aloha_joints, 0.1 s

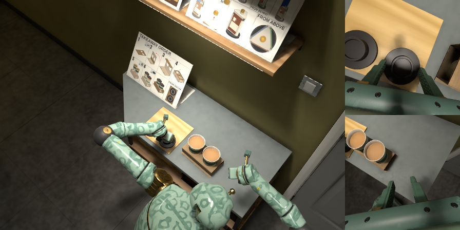R joints 120 9 -75 107 -127 101 14, 489 96 225, 27 37 -89, 82 -58 0, 36. L joints 70 119 -73 130 -119 54 32, 389 524 47, 33 13 -93, 39 -92 0, 74. Torso joints 111. Base. Camera -121 -254 1615, 33 46 -82, 81 -59 -1
[1.219, 2.070, -1.266, 2.267, -2.080, 0.947, 0.560, 0.67, 2.102, 0.153, -1.305, 1.875, -2.224, 1.762, 0.245, 0.33, 0.111, 0.000, 0.000, 0.000]

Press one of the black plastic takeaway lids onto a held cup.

[1.211, 2.034, -1.301, 2.250, -2.133, 0.921, 0.607, 0.67, 2.101, 0.154, -1.306, 1.876, -2.225, 1.762, 0.245, 0.33, 0.111, 0.000, 0.000, 0.000]
